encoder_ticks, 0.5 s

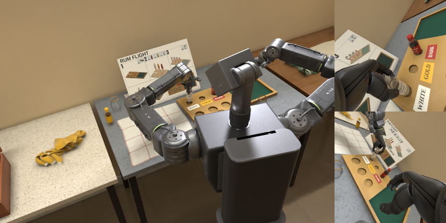R joints 120 69 -106 113 99 -60 9, 497 -243 202, 0 0 -100, 82 58 0, 41, tips 13 13 105, 20 66 106, 6 67 106, -8 34 56, -18 33 50. L joints 85 26 -81 87 60 -68 44, 618 39 104, 0 0 -100, -94 33 0, 25, tips 13 -20 104, 21 -57 105, 5 -57 105, -8 -35 47, -18 -35 43. Torso joints 636. Base. Camera -596 297 991, 77 -8 -64, -18 -98 -9
3418,2831,837,3332,3172,1366,2152,41,13,13,105,20,66,106,6,67,106,-8,34,56,-18,33,50,3011,2347,1125,3034,2731,1274,2547,25,13,-20,104,21,-57,105,5,-57,105,-8,-35,47,-18,-35,43,636,0,0,2048

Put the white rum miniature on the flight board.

3418,2831,837,3332,3172,1366,2152,41,13,13,105,20,67,106,6,67,106,-8,34,56,-17,33,50,3007,2349,1123,3035,2730,1279,2547,10,14,-38,99,19,-47,102,5,-48,102,-8,-36,47,-18,-34,44,636,0,0,2048
